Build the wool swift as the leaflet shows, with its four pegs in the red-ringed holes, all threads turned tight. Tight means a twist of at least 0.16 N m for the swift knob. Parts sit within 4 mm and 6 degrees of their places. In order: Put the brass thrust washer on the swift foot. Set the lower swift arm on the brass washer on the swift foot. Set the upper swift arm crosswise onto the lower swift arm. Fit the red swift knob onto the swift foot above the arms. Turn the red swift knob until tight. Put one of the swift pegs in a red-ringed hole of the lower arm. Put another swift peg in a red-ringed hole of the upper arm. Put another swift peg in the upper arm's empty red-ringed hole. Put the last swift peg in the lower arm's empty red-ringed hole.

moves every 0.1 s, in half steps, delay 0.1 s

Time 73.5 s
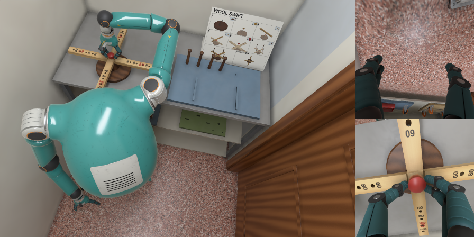C564 R438738455497600499405498531030t500479645i512528646m488525647e514688458 L395910273511596475598493516126t500575645i512426647m488426647e371786317

R500500496498600499500t500515494i500486497m500485496e500482496
R500500496496602499500t500524489i500480494m500478492
R498500495496604500500t500525488i500480494m500477492
R497500497496604499500t500526487i500479493m500476491
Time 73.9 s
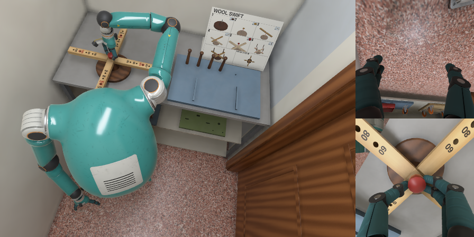C564 R438738455498600499450499587026t500481645i512525646m488523646e514686457 L395910273511596475598493516126t500575645i512426647m488426647e371787317

R497500497496604499500t500527486i500478493m500476491e497484497
R495500496498604499500
R496500499498604499500
R496500500496602500500
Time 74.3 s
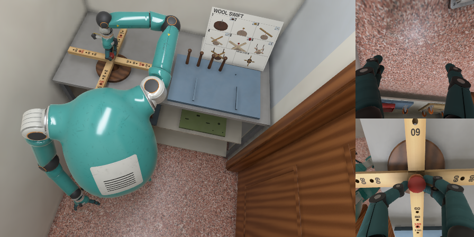C564 R437739454498600500526501597025t500481644i512525646m488522646e513683457 L395910273511596475598493516126t500575645i512426647m488426647e371786317

R496500500496602500500e500484496
R496500500496604500500
R497500503496604499500
R497500503496604499500
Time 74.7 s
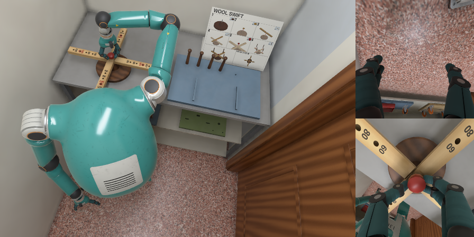C564 R436739454497600500586502550025t500481644i512525646m488521646e513680456 L395910273511596475598493516126t500575645i512426647m488426647e371787317

R499500504496604500500e502484494
R499500504496604500500
R500500504498604499500
R502500505498602499500
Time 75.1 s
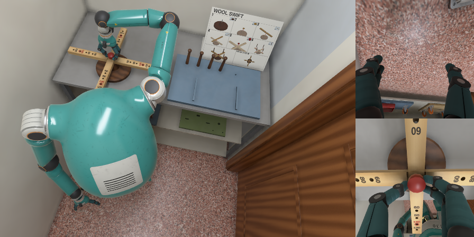C564 R436739455498600499597502475025t500481644i512524646m488521646e512677455 L395910273511596475598493516126t500575645i512426647m488426647e371787317

R502500505497602501500e502486494
R504500506496604500500
R505500504496604499500
R506500502498604499500e503484493
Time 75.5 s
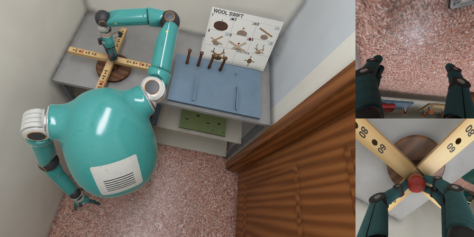C564 R435739456497600499552500414025t500481644i512524646m488521646e512675454 L395910273511596475598493516126t500575645i512426647m488426647e371786317

R507500503498604499500
R508500501496602499500
R509500499496602499500e503484493
R507500498496604499500e504480491
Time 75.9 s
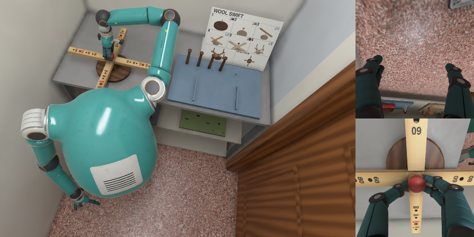C564 R436739457497600499477499403025t500481644i512524646m488521646e512672453 L395910273511596475598493516126t500575645i512426647m488426647e371787317

R508500497496604499500
R508500497496600499500
R506500496496580499500
R504500495498558499500
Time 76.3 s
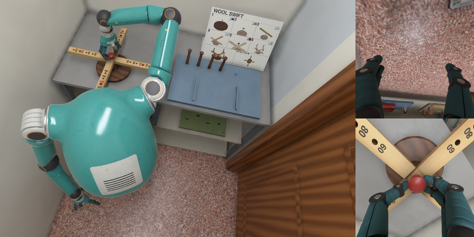C564 R437739457497600499417497445025t500482644i512525646m488522646e512669451 L395910273511596475598493516126t500575645i512426647m488426647e371787317

R504500495500532500500
hold
hold
Rt500520491i500483495m500482494
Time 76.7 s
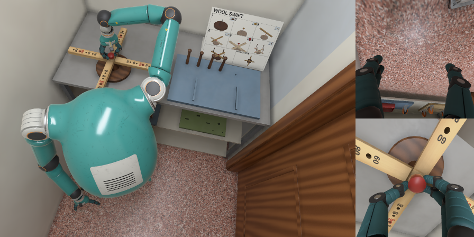C564 R437739457497600500407497463025t500481644i512525646m488522647e513668451 L395910273511596475598493516126t500575645i512426647m488426647e371787317

Rt500507498i500494499m500494499
R501500496498498499500t500499500i500501500m500501500
Rt500498500i500502500m500502500
Rt500497500i500503500m500502500
R501502496500490500500t500497500i500503500m500502500
R500500500502454501500i500502500m500502499e500502500
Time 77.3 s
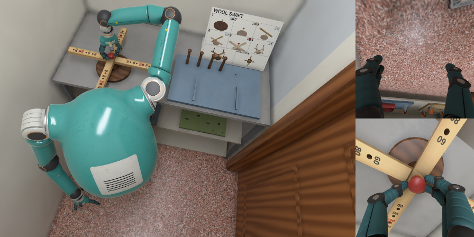C564 R437739456497600499408497462032t500478645i512528646m488526647e513668451 L395910273511596475598493516126t500575645i512426647m488426647e371787317

R497500501502416501500i500499500
R496500500504400501500i500497500
R496500500504398501500t500498500
R497500501504398501500t500497500i500499500e498512506
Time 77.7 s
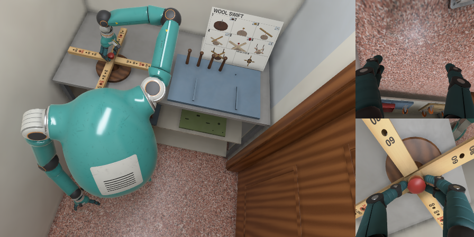C564 R437739456497600499446498416034t500476645i512528646m488527646e513670452 L395910273511596475598493516126t500575645i512426647m488426647e370787317

R496498500504396501500t500496500
R496500499502396501500
R496500499502398501500
R497500497504396501500t500499500e496510505
